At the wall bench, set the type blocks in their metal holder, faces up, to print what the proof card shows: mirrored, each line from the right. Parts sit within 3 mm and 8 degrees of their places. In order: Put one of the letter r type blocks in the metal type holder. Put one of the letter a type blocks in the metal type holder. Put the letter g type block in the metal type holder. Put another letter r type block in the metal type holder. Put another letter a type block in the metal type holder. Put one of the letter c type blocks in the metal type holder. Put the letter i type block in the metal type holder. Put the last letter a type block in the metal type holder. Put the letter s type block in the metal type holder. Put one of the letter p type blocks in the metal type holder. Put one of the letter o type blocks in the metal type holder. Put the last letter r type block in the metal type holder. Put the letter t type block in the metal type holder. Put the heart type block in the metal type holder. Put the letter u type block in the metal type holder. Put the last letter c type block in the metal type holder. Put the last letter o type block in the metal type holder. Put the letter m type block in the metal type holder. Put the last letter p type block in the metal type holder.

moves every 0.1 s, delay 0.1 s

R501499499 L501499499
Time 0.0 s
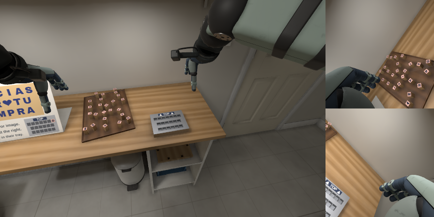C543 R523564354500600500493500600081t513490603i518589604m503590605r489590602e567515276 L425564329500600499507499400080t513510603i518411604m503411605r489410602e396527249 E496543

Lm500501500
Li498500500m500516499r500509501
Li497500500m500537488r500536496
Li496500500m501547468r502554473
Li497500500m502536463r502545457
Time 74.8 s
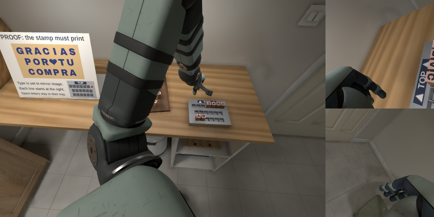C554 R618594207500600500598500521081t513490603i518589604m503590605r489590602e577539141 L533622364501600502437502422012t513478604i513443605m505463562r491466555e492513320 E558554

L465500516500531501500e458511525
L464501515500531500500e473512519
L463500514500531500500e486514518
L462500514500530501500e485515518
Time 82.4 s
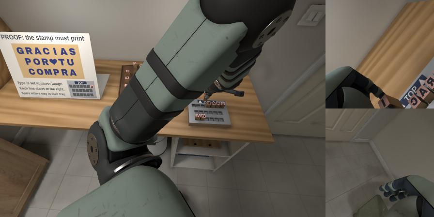C554 R618594207500600500598500521081t513490603i518589604m503590605r489590602e577539141 L546620354500600500494500400005t513474604i513449605m506462553r491464548e520516295 E558554

hold
hold
hold
hold
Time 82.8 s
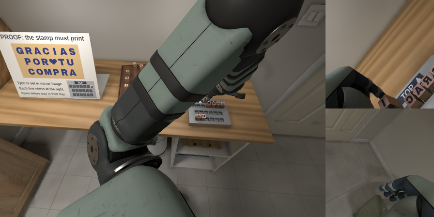C554 R618594207500600500598500521081t513490603i518589604m503590605r489590602e577539141 L546621353500600500495500400005t513474604i513449605m506462553r491464548e521516294 E558554

L499500501
L498500502
hold
hold
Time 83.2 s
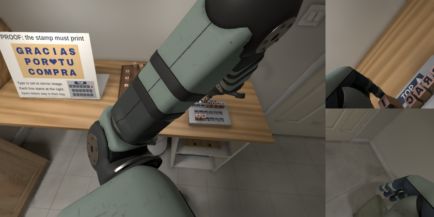C554 R618594207500600500598500521081t513490603i518589604m503590605r489590602e577539141 L546621353500600500495500400005t513474604i513449605m506462553r491464548e521516294 E558554

hold
L498504499501499499500
L498510499502499499500
L498515499502499500500e510511508
L499518500e507511516
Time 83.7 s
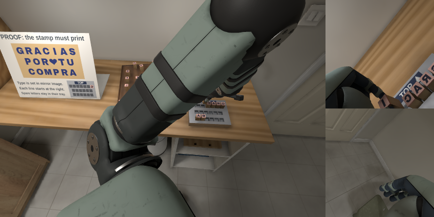C554 R618594207500600500598500521081t513490603i518589604m503590605r489590602e577539141 L546625353500600502496502400005t513474604i513449605m506462553r491464548e523518295 E558554

L499516501
L499512501
L498509500
L499508500
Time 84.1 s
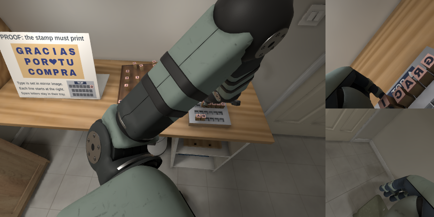C554 R618594207500600500598500521081t513490603i518589604m503590605r489590602e577539141 L546630353500600502496502400005t513474604i513449605m506462553r491464548e525521299 E558554

L499506500
L499504500
L499503500
hold
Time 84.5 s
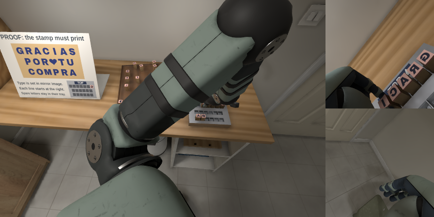C554 R618594207500600500598500521081t513490603i518589604m503590605r489590602e577539141 L546633353500600503496503400005t513474604i513449605m506462553r491464548e527524300 E558554

hold
Lt500491498i502510497
Lt500497499i501504499
Lt500501500i500499500
hold
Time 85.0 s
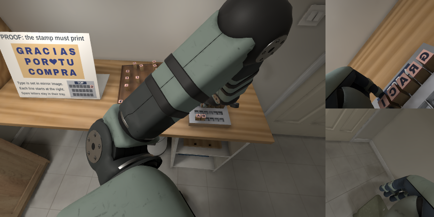C554 R618594207500600500598500521081t513490603i518589604m503590605r489590602e577539141 L546633353500600503496503400006t513474604i513449605m506462553r491464548e527524300 E558554

Lt500501500
Li499499500
Lt500503500i499498500
Li500497500
Lm500500501r500500501
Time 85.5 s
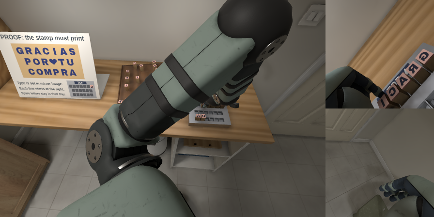C554 R618594207500600500598500521081t513490603i518589604m503590605r489590602e577539141 L546633353500600502496502400009t513476604i513447606m506462553r491464548e527524300 E558554

Li500498499m500502503r500501504
L498498501t500500501i500499500m500501506r500502505
L498493501i500499500m500501506r500502506
L498487500m500502504
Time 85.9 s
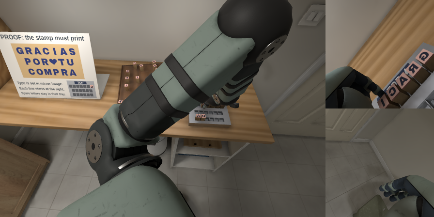C554 R618594207500600500598500521081t513490603i518589604m503590605r489590602e577539141 L546633353500600502496502400012t512478604i513444605m506463557r491466552e526523300 E558554

L499480500m500501503
L498476501m500500502r500500501
L492479508500503500500r500500501
L483486518500507500500m499499501
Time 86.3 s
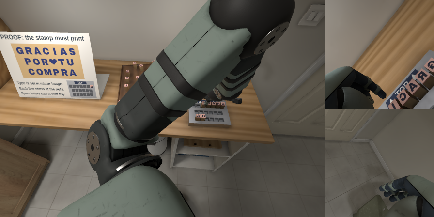C554 R618594207500600500598500521081t513490603i518589604m503590605r489590602e577539141 L546624354500600503496503400012t512478605i513443605m506464561r491466555e521517298 E558554

L473493531499513500500m499499501
L465497541499517500500
L457500548500520500500m500500501
L453500552500522500500
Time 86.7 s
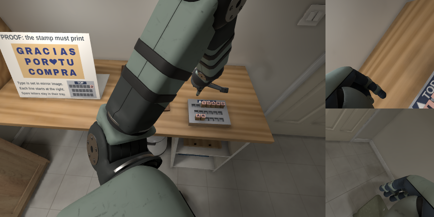C554 R618594207500600500598500521081t513490603i518589604m503590605r489590602e577539141 L534622367500600501476501403012t512478605i513443605m505463562r491466555e505514314 E558554

L451501553500523500500
L451501554500523500500
L452502554500523501500
L453502553500523501500
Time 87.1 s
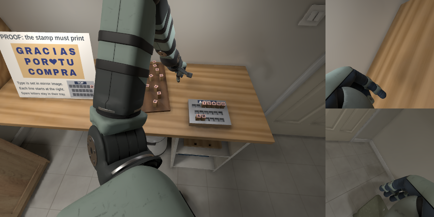C554 R619594207500600500598500521081t513490603i518589604m503590605r489590602e578539141 L517622386501600500450501413012t512478605i513443605m505464562r491466555e486517328 E558554

L453503553500524500500
L454504552500523500500
L457506547501521501500
L463507540501518501500
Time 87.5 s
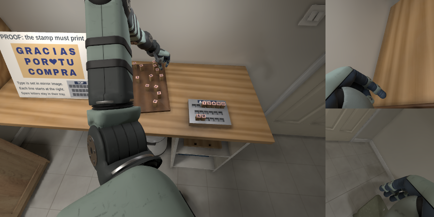C554 R619594207500600500598500521081t513490603i518589604m503590605r489590602e578539141 L498624408501600499424500435012t512478605i513443605m505464562r491466555e468532341 E558554

L473509529500513500500
L482510519500508500500
L491506510501504500500
hold
